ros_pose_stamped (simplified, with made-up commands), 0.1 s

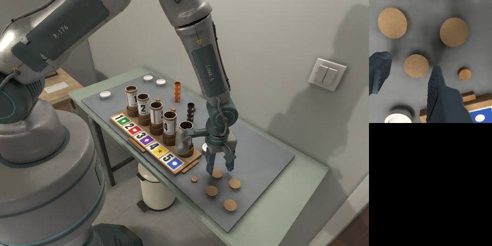R 510 -164 53, 0 0 -100, -97 25 0, 54. Base. Camera 191 -571 667, 35 69 -63, 90 -43 3
pose: {position: {x: 0.5096, y: -0.1640, z: 0.0534}, orientation: {x: 0.611, y: -0.791, z: -0.002, w: 0.001}}
gripper: {position: 0.0536}
base: {forward: 0.0000, left: 0.0000, turn_left: 0.000}

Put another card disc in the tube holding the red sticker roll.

pose: {position: {x: 0.5099, y: -0.1640, z: 0.0493}, orientation: {x: 0.611, y: -0.791, z: -0.002, w: 0.001}}
base: {forward: -0.0001, left: 0.0002, turn_left: 0.000}
